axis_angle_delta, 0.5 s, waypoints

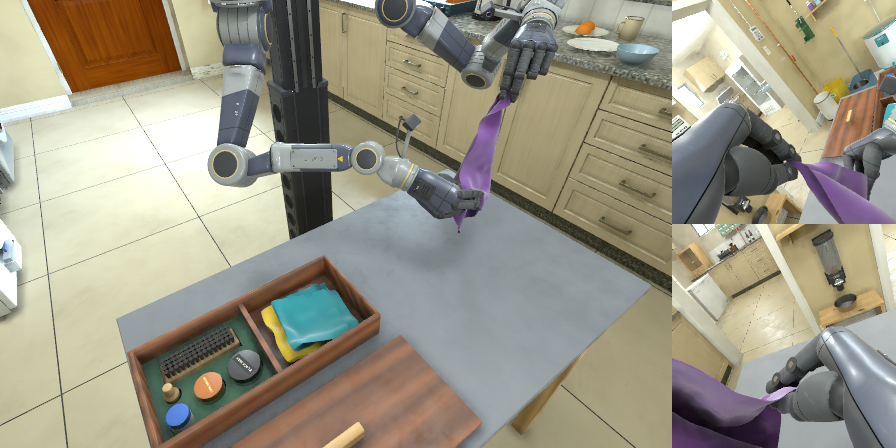R 566 53 184, 22 88 -41, 97 -24 0, 0, tips 16 39 126, 24 48 125, 9 50 126, -10 43 56, -22 42 51. L 532 128 373, 26 -41 -87, -47 73 -49, 0, tips 15 -44 125, 25 -52 126, 6 -48 126, -10 -43 56, -22 -42 51. Base. Camera 954 -519 654, -65 39 -65, 53 85 -3

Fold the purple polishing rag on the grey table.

right position: -2.1 -4.5 2.5; rotation: -0.94 -0.04 0.33 15.0; thumb: 0.0 2.0 -0.8; index: -0.3 -0.8 -0.4; middle: -0.3 -1.0 -0.5; ring: 0.0 0.0 0.0; little: 0.1 -0.1 0.1
left position: -2.2 0.5 -1.8; rotation: 0.31 0.21 0.93 9.0; thumb: 0.1 -1.5 -0.6; index: -0.2 0.8 -0.3; middle: 0.0 0.7 -0.4; ring: 0.0 0.0 0.0; little: 0.0 0.0 0.0
base: 0.0 0.0 0.0
